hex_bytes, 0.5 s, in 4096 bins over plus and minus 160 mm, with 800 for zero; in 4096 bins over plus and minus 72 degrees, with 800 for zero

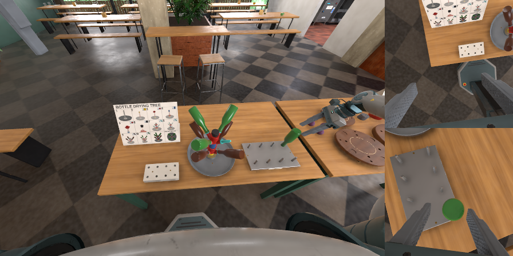R 659 588 481, -36 92 16, 39 -1 92, 72. L -385 95 290, 0 100 0, 100 0 7, 128. Base. Camera 818, 0 77 64, 100 0 0

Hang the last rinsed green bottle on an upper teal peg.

7A183881880081281D70C800800800800800800000800800800
